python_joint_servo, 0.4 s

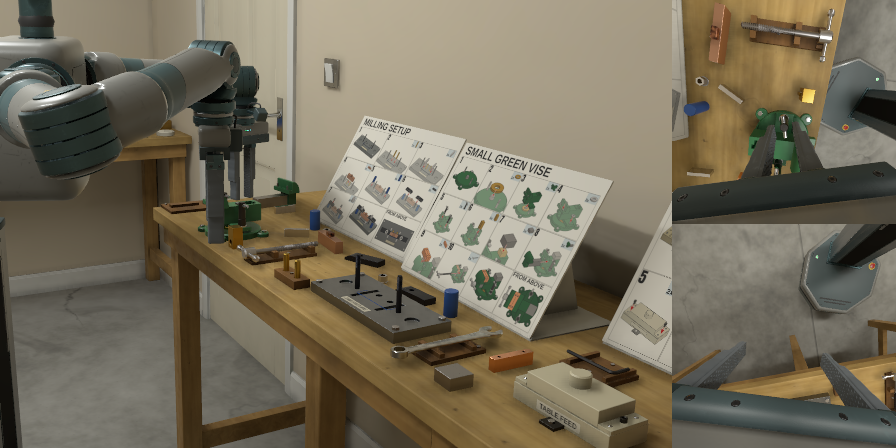R joints 93 77 -77 139 -77 100 -117, 375 -370 189, 0 0 -100, 0 100 0, 128. L joints 86 46 -85 132 -91 94 31, 453 195 111, 0 0 -100, -81 -58 0, 29. Torso joints 706. Base. Camera 343 -1667 535, 17 95 -26, 98 -17 2
right.servo_j([1.626, 1.350, -1.348, 2.435, -1.351, 1.740, -2.037])
right.gripper.move(0.128)
left.servo_j([1.494, 0.811, -1.475, 2.300, -1.588, 1.634, 0.537])
left.gripper.move(0.029)
torso.move(0.706)
base.move(0.000, 0.000, 0.000)

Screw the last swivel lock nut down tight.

left.servo_j([1.482, 0.812, -1.480, 2.302, -1.605, 1.628, 0.537])
